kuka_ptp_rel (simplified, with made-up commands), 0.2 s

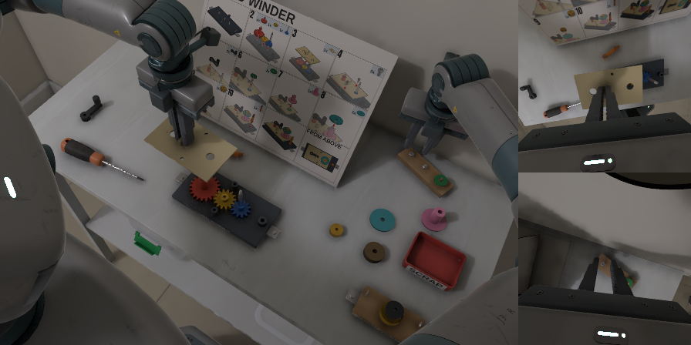R joints 79 30 -87 77 -106 76 -142, 761 -196 53, 21 4 -98, 17 -99 0, 28. L joints 84 45 -85 132 -93 94 -96, 454 187 138, 0 1 -100, -5 -100 -1, 7. Torso joints 676. Base. Camera 79 -204 850, 46 27 -85, 54 -84 3

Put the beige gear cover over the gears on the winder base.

R: PTP_REL {A1 -0.07, A2 -0.01, A3 -0.03, A4 0.02, A5 -0.08, A6 -0.07, A7 0.05}
L: PTP_REL {A1 -0.35, A2 -6.03, A3 -0.77, A4 -0.19, A5 -0.98, A6 -0.31, A7 7.23}
L: GRIP(0.0)
SET_torso({t1 1.2})
